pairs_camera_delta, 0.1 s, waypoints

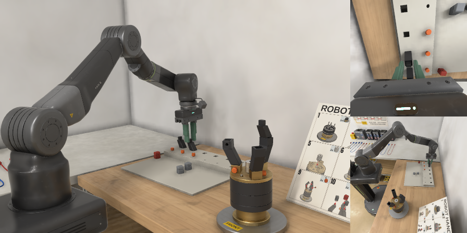R 61 88 1566, 7 98 17, -74 16 -65, 26. Base. Camera 466, -4 -98 -19

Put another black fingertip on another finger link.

position x=+0 y=+0 z=+0 rotation rx=+0.3 ry=-0.1 rz=+0.4 grip=-26 | base forward=+0 left=+0 turn_left=+0.0
